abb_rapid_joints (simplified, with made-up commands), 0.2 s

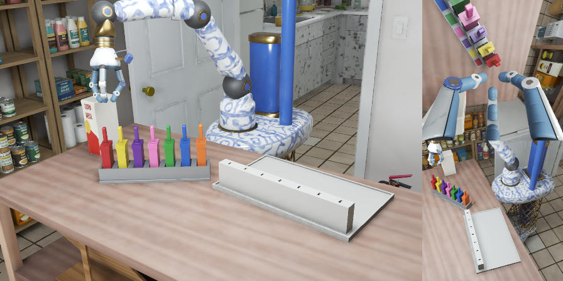R joints 11 27 -12 64 19 79 -1, 606 -118 1218, 26 15 -95, 90 -39 18, 26, tips 0 -20 146, 18 11 146, -18 11 146. Torso joints 581. Base. Camera 1478 925 1611, -74 -55 -38, -59 81 -4
MoveAbsJ [10.6,26.9,-11.9,64.3,19.2,78.9,-0.9], v10, fine, tool0;
g_MoveTo 25.8;
Set_thumb [0.0,-20.4,146.0];
Set_index [18.4,10.7,146.3];
Set_middle [-18.1,10.7,146.3];
Set_torso [581.0];
Set_base [0.0,0.0,0.0];

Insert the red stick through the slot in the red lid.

Stop;
